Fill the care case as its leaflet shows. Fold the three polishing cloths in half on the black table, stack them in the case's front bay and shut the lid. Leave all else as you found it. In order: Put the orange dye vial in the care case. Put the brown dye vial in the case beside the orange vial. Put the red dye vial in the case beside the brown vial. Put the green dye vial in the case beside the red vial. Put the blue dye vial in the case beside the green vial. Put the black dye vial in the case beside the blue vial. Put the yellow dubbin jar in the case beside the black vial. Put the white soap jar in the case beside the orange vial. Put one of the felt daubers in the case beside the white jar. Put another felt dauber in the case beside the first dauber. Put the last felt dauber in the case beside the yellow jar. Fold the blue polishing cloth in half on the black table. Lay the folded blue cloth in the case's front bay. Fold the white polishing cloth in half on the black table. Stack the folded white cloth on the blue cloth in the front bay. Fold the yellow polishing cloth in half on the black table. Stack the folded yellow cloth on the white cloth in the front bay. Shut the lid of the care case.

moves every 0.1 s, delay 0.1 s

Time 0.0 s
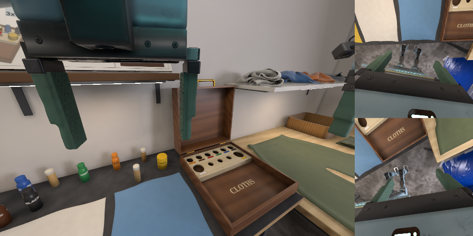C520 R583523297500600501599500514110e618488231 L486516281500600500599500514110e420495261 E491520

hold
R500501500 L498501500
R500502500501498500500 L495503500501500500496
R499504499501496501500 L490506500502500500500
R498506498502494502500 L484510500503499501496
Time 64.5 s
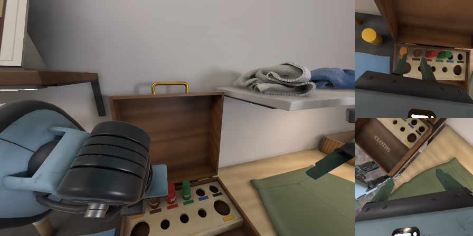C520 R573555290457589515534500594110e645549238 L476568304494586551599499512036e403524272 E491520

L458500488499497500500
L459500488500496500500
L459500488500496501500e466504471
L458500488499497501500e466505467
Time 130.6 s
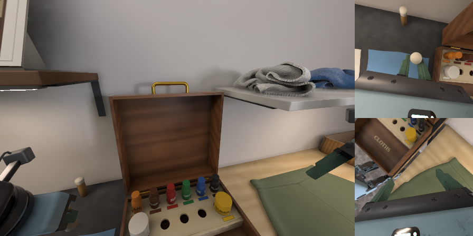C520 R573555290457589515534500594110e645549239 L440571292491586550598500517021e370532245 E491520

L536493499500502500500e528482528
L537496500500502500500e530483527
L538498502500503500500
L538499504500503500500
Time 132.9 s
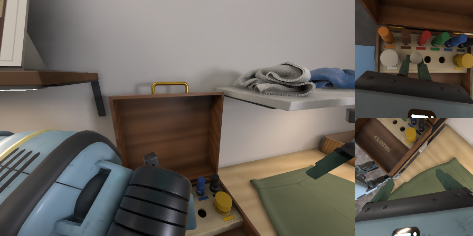C520 R573555290457589515534500594110e645549239 L491579299496586550600500508021e417525279 E491520

hold
hold
L499503499
L499505498
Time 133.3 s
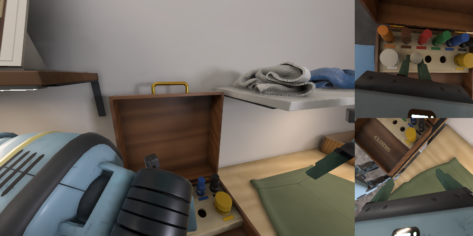C520 R573555290457589515534500594110e645549239 L491580298496586550600500508021e417525279 E491520

L499506499
L500506500
L500507500
L500508500
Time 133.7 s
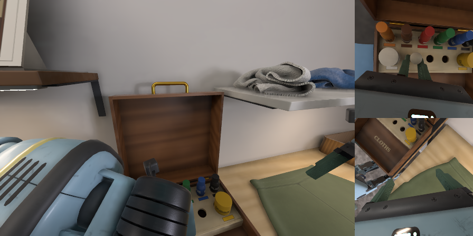C520 R573555290457589515534500594110e645549239 L491583298496586550600500508021e417527279 E491520

L500508500
L500508500
L500507500
L500506500
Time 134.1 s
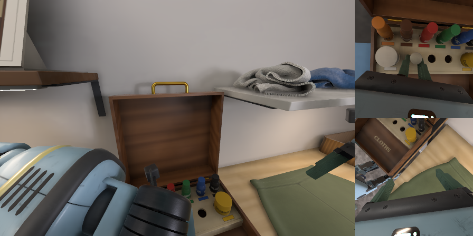C520 R573555290457589515534500594110e645549239 L491586298496586550600500508021e417529280 E491520

hold
hold
L500503499499500500515
hold
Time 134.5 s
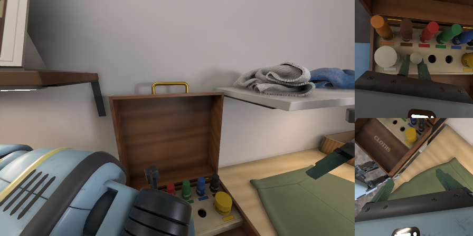C520 R573555290457589515534500594110e645549239 L491587298496586551600500508030e418529280 E491520

hold
hold
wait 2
L500494498
L500488496e500490497
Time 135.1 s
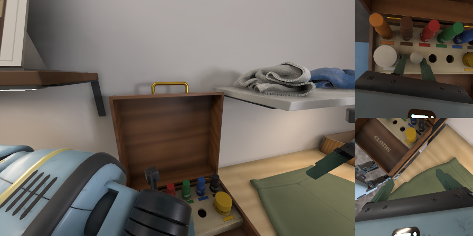C520 R573555290457589515534500594110e645549239 L491586298496586550600500508036e418529280 E491520

L501479493e500483495
L501472492
L497471493
L491474496501500500503
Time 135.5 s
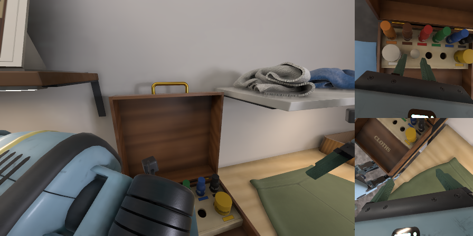C520 R573555290457589515534500594110e645550239 L490575295496586550600500508036e417522277 E491520

L476482498
L461490500500499500500
L455496499499498500500
L456500497500498500500
